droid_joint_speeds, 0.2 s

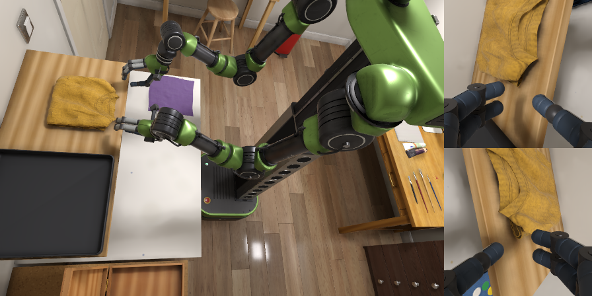R joints -7 11 113 14 -106 5, 633 -106 1197, 81 26 -53, 57 -10 82, 30, tips 0 -24 145, 12 23 146, -12 23 146. L joints -8 11 112 14 -105 7, 632 96 1196, 81 -25 -53, -57 -11 -81, 30, tips 0 24 145, 12 -23 146, -12 -23 147. Torso joints 838. Base. Camera 517 522 2041, -24 -40 -89, -97 3 25

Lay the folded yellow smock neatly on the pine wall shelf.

[0.00, -0.01, 0.02, 0.00, 0.00, 0.00, 0.76, 0.000, 0.000, 0.000, 0.000, 0.000, 0.000, 0.000, 0.000, 0.000, 0.00, -0.01, 0.01, 0.00, 0.00, 0.00, 0.76, 0.000, 0.000, 0.000, 0.000, 0.000, 0.000, 0.000, 0.000, 0.000, 0.000, 0.000, 0.000, 0.00]
